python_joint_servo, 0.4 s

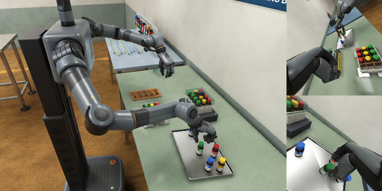R joints 25 57 -37 88 42 -48 33, 646 -362 106, 0 0 -100, 100 1 0, 36, tips 17 20 123, 26 73 125, 6 73 125, -13 40 67. L joints 45 59 -49 118 68 -57 7, 550 81 232, 0 -1 -100, -57 82 -1, 21, tips 17 -29 123, 25 -66 124, 6 -65 125, -13 -40 66. Torso joints 807. Base. Camera 298 -980 797, 9 83 -56, 99 -11 -1
right.servo_j([0.437, 0.992, -0.647, 1.540, 0.731, -0.832, 0.575])
right.gripper.move(0.036)
right.move_thumb(0.017, 0.020, 0.123)
right.move_index(0.026, 0.073, 0.125)
right.move_middle(0.006, 0.073, 0.125)
right.move_ring(-0.013, 0.040, 0.067)
left.servo_j([0.779, 1.024, -0.861, 2.052, 1.183, -1.000, 0.121])
left.gripper.move(0.021)
left.move_thumb(0.017, -0.029, 0.123)
left.move_index(0.025, -0.066, 0.124)
left.move_middle(0.006, -0.065, 0.125)
left.move_ring(-0.013, -0.040, 0.066)
torso.move(0.807)
base.move(0.000, 0.000, 0.000)

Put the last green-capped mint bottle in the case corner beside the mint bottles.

right.servo_j([0.436, 0.959, -0.662, 1.494, 0.711, -0.801, 0.569])
right.gripper.move(0.020)
right.move_thumb(0.017, 0.028, 0.123)
right.move_index(0.024, 0.063, 0.125)
right.move_middle(0.006, 0.063, 0.125)
right.move_ring(-0.013, 0.040, 0.066)
